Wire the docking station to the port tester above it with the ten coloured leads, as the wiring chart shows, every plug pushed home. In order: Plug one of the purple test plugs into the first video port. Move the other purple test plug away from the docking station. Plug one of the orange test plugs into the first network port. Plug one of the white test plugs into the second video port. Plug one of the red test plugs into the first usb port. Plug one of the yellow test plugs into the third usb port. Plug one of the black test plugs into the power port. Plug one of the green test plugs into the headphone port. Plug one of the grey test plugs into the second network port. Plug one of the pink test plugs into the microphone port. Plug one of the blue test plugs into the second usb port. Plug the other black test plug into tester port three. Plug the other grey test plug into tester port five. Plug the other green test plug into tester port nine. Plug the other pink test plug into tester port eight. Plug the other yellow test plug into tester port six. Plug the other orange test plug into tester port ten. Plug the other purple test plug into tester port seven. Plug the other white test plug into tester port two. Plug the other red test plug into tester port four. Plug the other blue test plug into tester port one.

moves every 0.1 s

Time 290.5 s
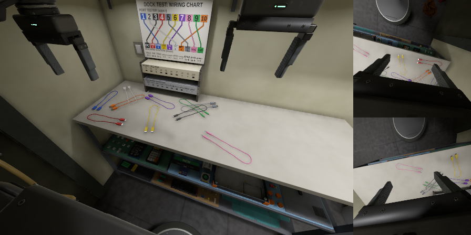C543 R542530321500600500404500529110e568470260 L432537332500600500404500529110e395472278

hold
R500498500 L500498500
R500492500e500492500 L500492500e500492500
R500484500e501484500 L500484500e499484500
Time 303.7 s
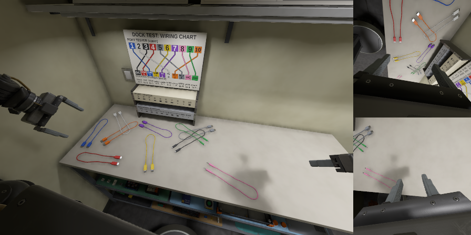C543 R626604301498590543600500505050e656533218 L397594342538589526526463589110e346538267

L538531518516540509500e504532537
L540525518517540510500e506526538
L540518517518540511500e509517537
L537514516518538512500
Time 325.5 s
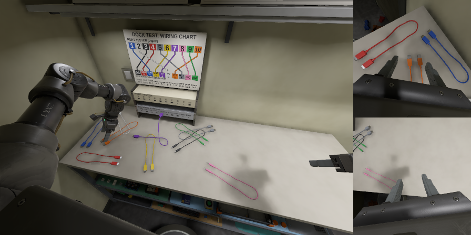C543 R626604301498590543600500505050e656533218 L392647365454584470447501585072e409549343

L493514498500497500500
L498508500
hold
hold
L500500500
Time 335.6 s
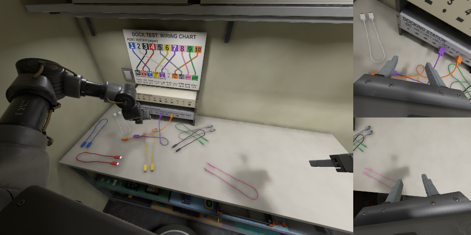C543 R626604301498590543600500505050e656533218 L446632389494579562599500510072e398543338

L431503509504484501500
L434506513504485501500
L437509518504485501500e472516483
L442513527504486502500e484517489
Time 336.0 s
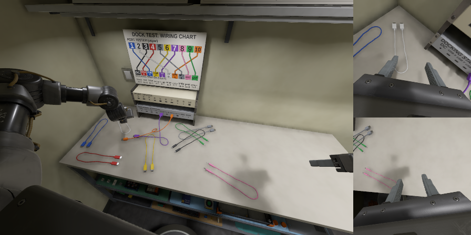C543 R626604302498590544600500505050e656533219 L418634395479575563595500532072e384548330

L447517535503487502500
L456516544503489502500
L464514551503490502500
L471511557503491501500
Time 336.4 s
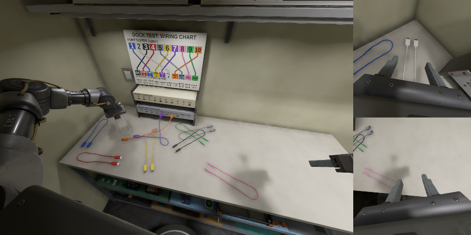C543 R626604301498590544600500505050e656533218 L398641412466572561588501548072e386555332

L476509558502492501500
L482510550502493501500
L487513539502495501500
L494514524
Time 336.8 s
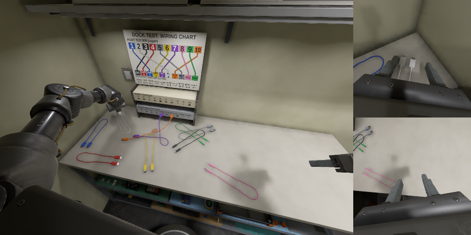C543 R626604301498590543600500505050e656533218 L389646432459570558582501557072e404565340

L498512512501499500500
L501508505
L502504502
hold
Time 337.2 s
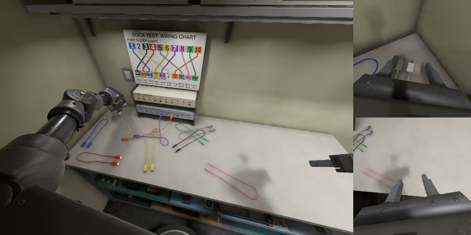C543 R626604301498590543600500505050e656533218 L389650436458570559582500558072e410571341

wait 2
L500500500
hold
L500501499500500500460
L501503499500500500460
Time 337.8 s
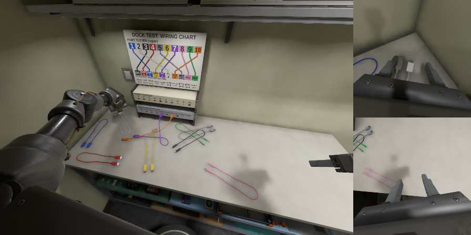C543 R626604301498590543600500505050e656533218 L389650436458569559582500558063e410571341

L501507498500501500460
L502510498500501500472
L502513497500501500500
L503514498
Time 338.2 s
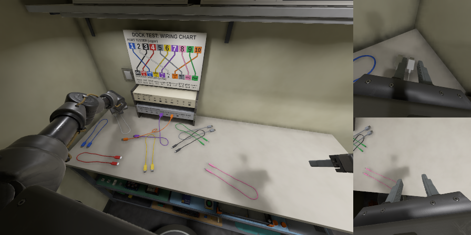C543 R626604301498590543600500505050e656533218 L390655435459570559582500557028e411573341

L502514498500501500500
L502513499
L500510499
L500507500
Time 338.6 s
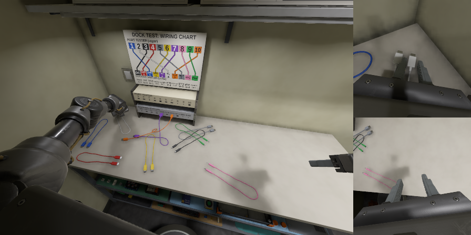C543 R626604301498590543600500505050e656533218 L390660434460570559583500556028e413578340

L500504500
hold
hold
L499499500500500500472
hold
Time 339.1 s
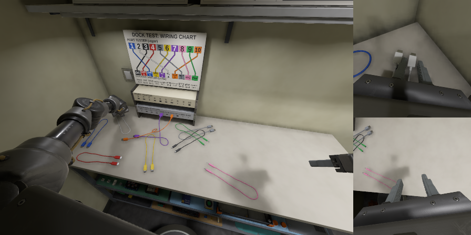C543 R626604301498590543600500505050e656533218 L390660435460570559583500556027e414579340

hold
L500500499
hold
hold
hold
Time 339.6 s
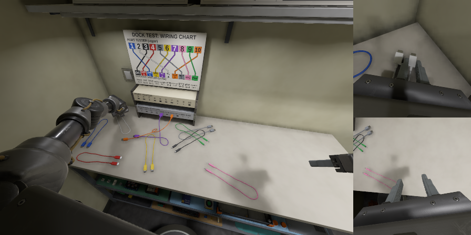C543 R626604301498590543600500505050e656533218 L390660434460570559583500556019e413578340

L500496500
L500490500
L500481500
L501474499
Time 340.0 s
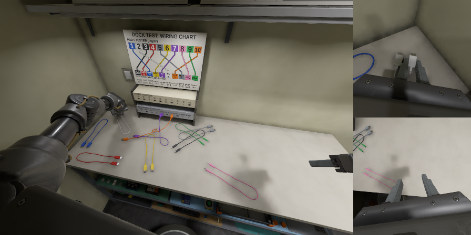C543 R626604301498590543600500505050e656533218 L390655434460569560583500556019e410575340

L502469494500501500500e478468499
L504470487500502500500e472465495
L509476475500503500500
L514483463500505500500
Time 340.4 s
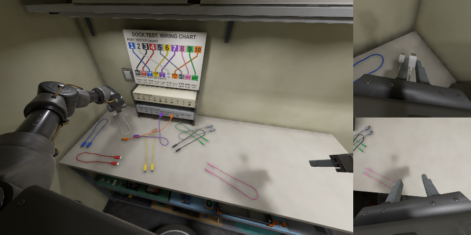C543 R626604301498590543600500505050e655533218 L393644427462569561585500553019e399561338

L519490453500507500500
L523493447500508500500
L529491447499510500500
L535487452499511500500
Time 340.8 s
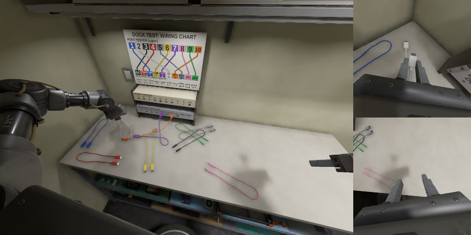C543 R626604302498590543600500505050e656533219 L404639406470569566591500542019e384554330

L542484461499511499500e491489493
L549484470500512500500e504488503
Re500502500 L556486479500514500500e513489510
L560490487499515500500
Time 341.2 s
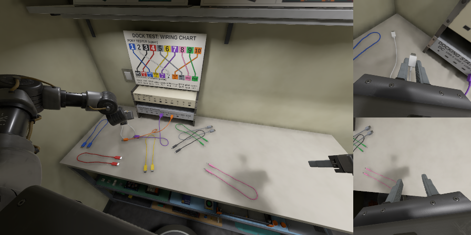C543 R626604301498590543600500505050e656533219 L424633394483569570597500524019e383550330

L563495491499515500500
L565497495500515500500
L565501496500515500500e534502520
L564503496500516500500e533502517
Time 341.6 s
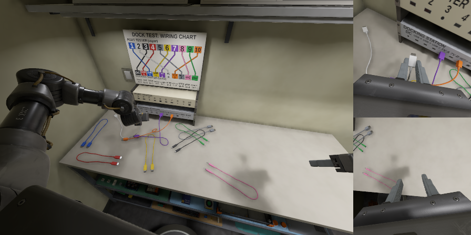C543 R626604301498590543600500505050e656534218 L451632391498569572600500503019e396550337

L564506496500516500500e534504516
L561508497500515499500e532505513
L553510501500512499500
L542512506500510499500
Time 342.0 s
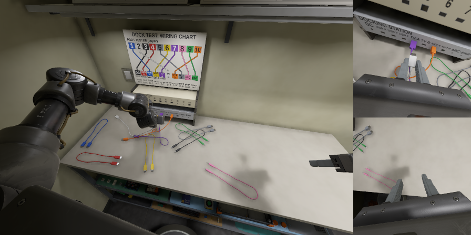C543 R626604301498590543600500505050e655533219 L474636391512569571599500483019e410552343

L528513513500506500500
L516512519500503500500
L508510518
L503507515
